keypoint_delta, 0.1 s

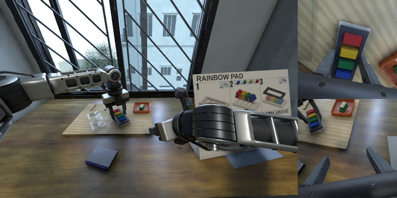R 51 277 279, -29 69 66, 91 0 40, 80. L -152 340 430, -1 100 0, 80 1 59, 51. Base. Camera 378, 0 50 87, 100 0 0

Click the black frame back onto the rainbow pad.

R500500500 L500500500514500510486500490
